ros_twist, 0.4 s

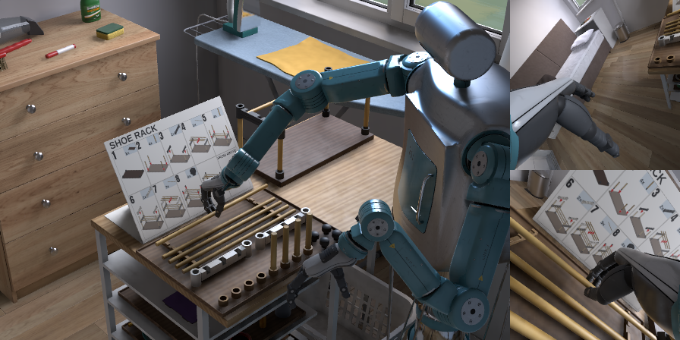R 589 -307 54, 0 -1 -100, 55 -83 1, 7, tips 15 34 124, 24 55 125, 6 56 125. L 444 311 234, 0 0 -100, -100 0 0, 96, tips 15 12 123, 21 -106 124, 4 -106 125. Base. Camera 811 1601 1362, -15 -84 -52, -98 17 0

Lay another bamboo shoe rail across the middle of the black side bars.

right_twist: {linear: {x: -0.014, y: -0.087, z: 0.230}, angular: {x: 0.00, y: 0.01, z: 0.07}}
right_gripper: {position: 0.000}
right_thumb: {thumb_x: 0.000, thumb_y: 0.000, thumb_z: 0.000}
right_index: {index_x: 0.000, index_y: 0.000, index_z: 0.000}
right_middle: {middle_x: 0.000, middle_y: 0.000, middle_z: 0.000}
left_twist: {linear: {x: 0.000, y: 0.000, z: 0.000}, angular: {x: 0.00, y: 0.00, z: 0.00}}
left_gripper: {position: 0.096}
left_thumb: {thumb_x: 0.000, thumb_y: 0.000, thumb_z: 0.000}
left_index: {index_x: 0.000, index_y: 0.000, index_z: 0.000}
left_middle: {middle_x: 0.000, middle_y: 0.000, middle_z: 0.000}
cmd_vel: {linear: {x: 0.000, y: 0.000}, angular: {z: 0.000}}
